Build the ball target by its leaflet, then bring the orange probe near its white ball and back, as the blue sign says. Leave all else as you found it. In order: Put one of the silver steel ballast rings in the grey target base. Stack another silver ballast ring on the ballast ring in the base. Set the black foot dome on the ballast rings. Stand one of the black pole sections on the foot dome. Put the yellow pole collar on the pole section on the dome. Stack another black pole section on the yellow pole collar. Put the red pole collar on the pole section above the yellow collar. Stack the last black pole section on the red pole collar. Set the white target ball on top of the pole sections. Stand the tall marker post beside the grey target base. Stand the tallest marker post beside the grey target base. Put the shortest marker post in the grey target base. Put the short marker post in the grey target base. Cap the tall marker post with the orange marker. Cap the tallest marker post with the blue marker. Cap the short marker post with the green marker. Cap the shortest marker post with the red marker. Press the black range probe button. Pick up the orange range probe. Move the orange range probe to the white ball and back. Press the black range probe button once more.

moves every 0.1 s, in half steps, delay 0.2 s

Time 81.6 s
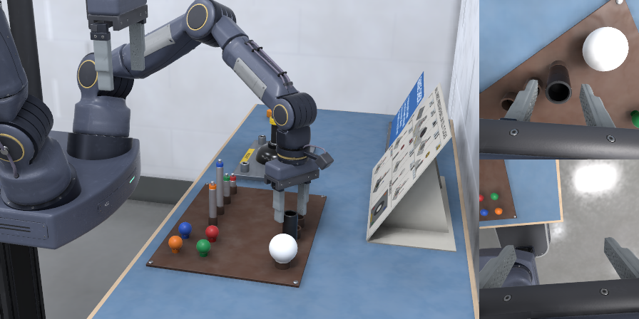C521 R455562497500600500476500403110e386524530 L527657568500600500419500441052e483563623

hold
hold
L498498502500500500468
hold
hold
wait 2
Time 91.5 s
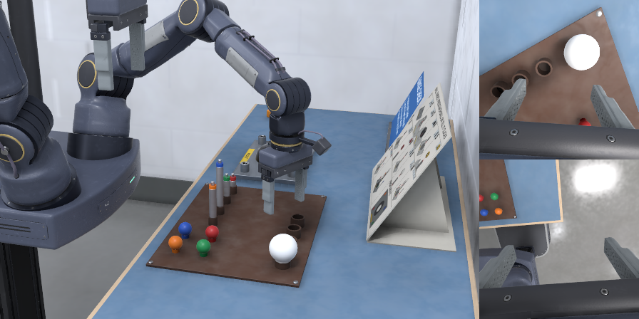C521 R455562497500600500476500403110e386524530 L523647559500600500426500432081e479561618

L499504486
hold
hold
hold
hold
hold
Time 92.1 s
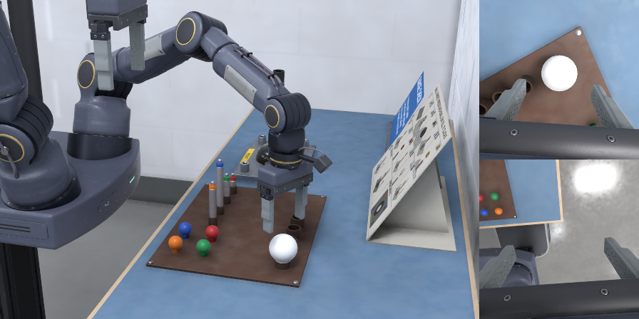C521 R455562497500600500476500403110e386524530 L522651550500600500426500433081e478568610

L500498504
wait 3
L498508502
L498520502
L498538504
L498552504
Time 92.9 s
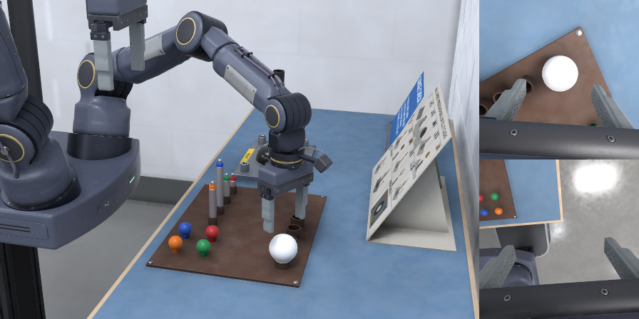C521 R455562497500600500476500403110e386524530 L522651550500600500426500433081e478568611

L498558502
L500554502
L500540502
L498528502
L498512502
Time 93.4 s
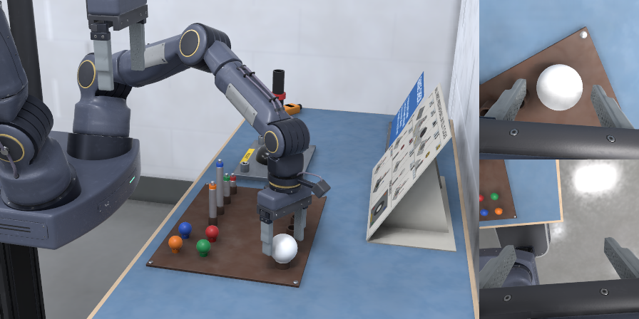C521 R455562497500600500476500403110e386524530 L522663550500600500426500433081e480575609

hold
hold
L498498502500502500466
hold
hold
hold
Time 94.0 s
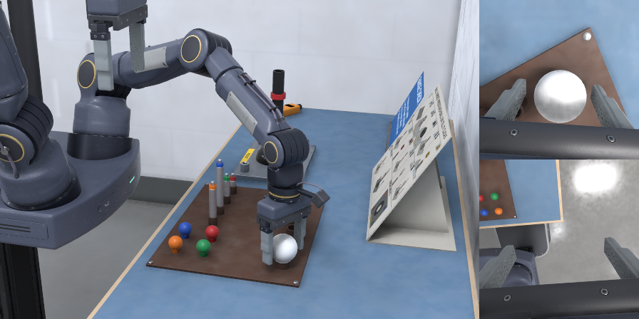C521 R455562497500600500476500403110e386524530 L522669550500600500426500433081e481577608

hold
L500498502
L500496502
L500490502
L500480502
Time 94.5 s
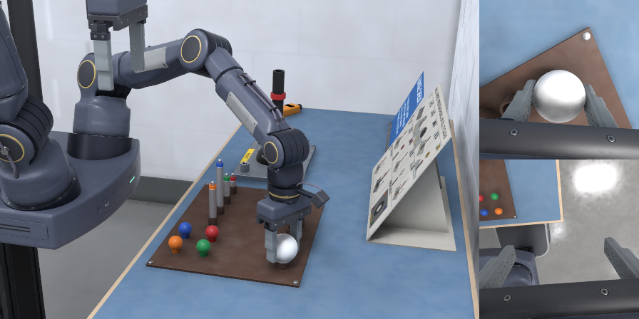C521 R455562497500600500476500403110e386524530 L522669550500600500426500433056e481577608

L500464502
L500454506
L499448514
L499454520
L499466522
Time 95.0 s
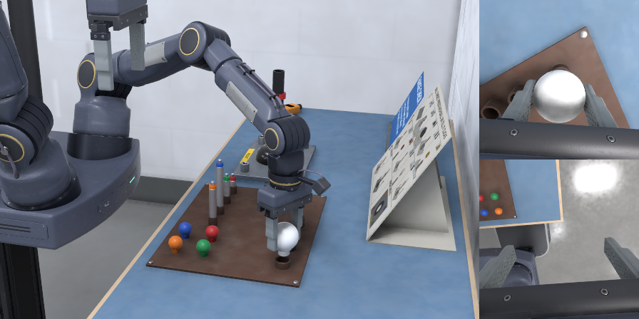C521 R455562497500600500476500403110e386524530 L522662550500600500426500433056e480573609

L499480518
L499490510
hold
hold
L499492514
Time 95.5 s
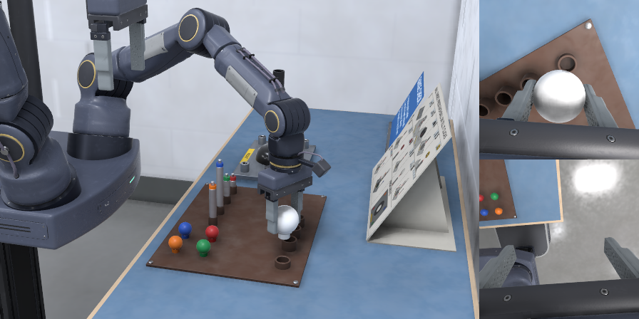C521 R455562497500600500476500403110e386524530 L523655554500600500426500433056e479567613

L500484530
L501474552
L502464572
L503456590500498500500e502446574
L502454596
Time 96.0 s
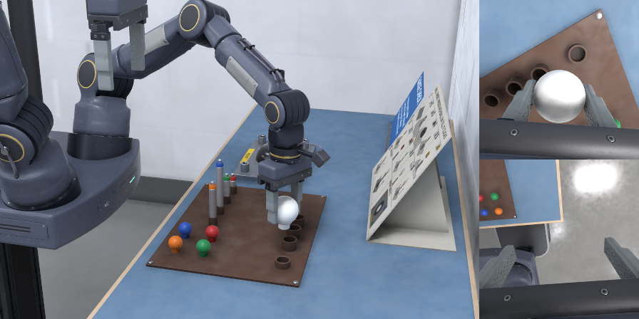C521 R455562497500600500476500403110e386524530 L523652560500600500426500433056e479562618

L502452598500498502500
L500450600
L500450600500498500500
L500450600502498500500
L500450598502498500500
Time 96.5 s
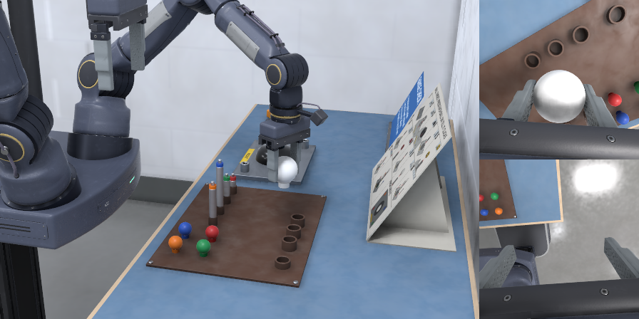C521 R455562497500600500476500403110e386524530 L524638588500600499427500432056e477547639

L500450596
L500448600500496500500
L500450598
L500452596500496502500
L500452598
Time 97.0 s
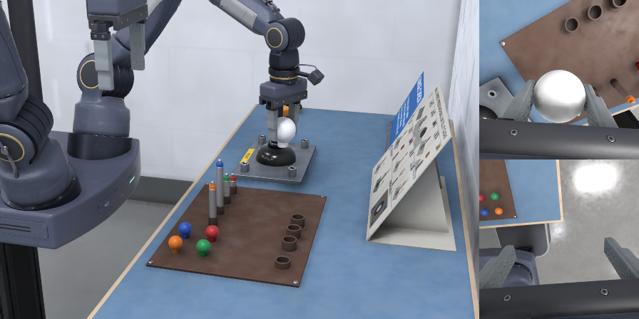C521 R455562497500600500476500403110e387524530 L525625614501600500429500430056e468537658

L500454598502498500500
L500452600502498500500
L500454598500498500500
L500456600500496500500
L500460600
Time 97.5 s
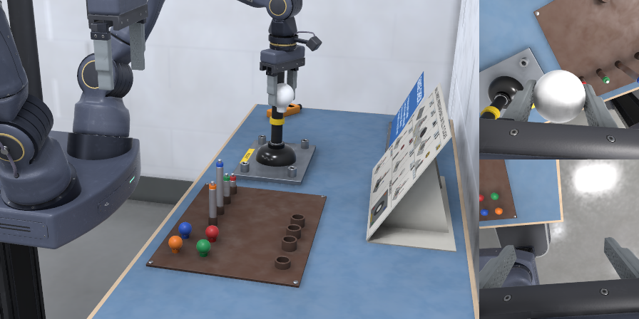C521 R455562497500600500476500403110e387524530 L525612641500600500430500429056e458531671

L500462600
L500462604502498500500
L500464602
L500468606500498500500
L500474604
